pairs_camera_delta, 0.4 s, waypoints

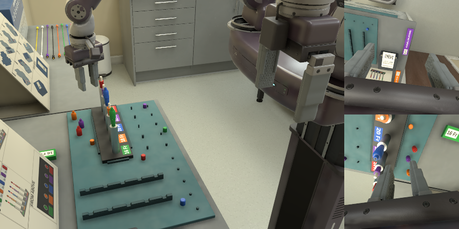R -247 -91 982, -4 82 57, -73 37 -57, 31. L 164 -29 491, -1 85 53, 30 51 -81, 94. Base. Camera 644, 1 -84 -54

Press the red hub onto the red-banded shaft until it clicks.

R: position x=-40 y=+75 z=+41 rotation rx=-0.1 ry=-0.3 rz=-0.1 | L: position x=+0 y=+0 z=+0 rotation rx=+0.4 ry=+0.0 rz=+0.0 | base forward=+0 left=+0 turn_left=+0.0
